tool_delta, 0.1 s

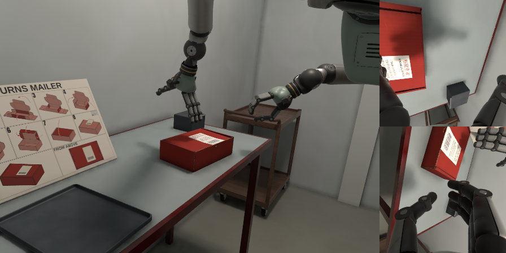R 268 244 1078, -77 63 8, -63 -78 5, 20, tips 0 -20 145, 23 18 146, 0 18 147, -23 17 146. L -37 239 1058, -24 95 21, -73 -32 60, 126, tips 0 103 125, 23 -101 129, 0 -101 129, -23 -103 128. Base. Camera 407, 2 28 96, 100 -6 0

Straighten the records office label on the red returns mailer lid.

R500500500500500500501t500499500i500500500m500500500r500500500 L537479477501500500500t500500500i500499499m500499499r500501500 B500500500
